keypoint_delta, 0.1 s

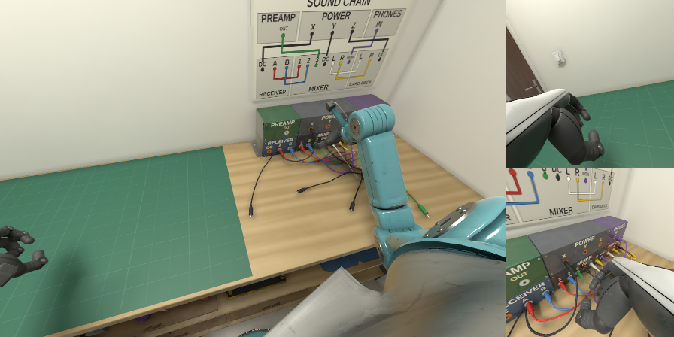R 235 389 502, -47 82 32, 73 17 66, 11, tips 17 28 106, 17 66 108, 7 43 74. L -445 391 158, 3 88 47, 76 29 -58, 12, tips 17 -28 107, 17 -66 108, 6 -44 74. Base. Head -33 45. Camera 510, 0 71 71, 100 0 0

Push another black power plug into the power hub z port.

R501509493491500473481498483t500500500i500500500m500500500 L500500500497498503504501498t499500500i500500500m500500500 B500500500 E499500
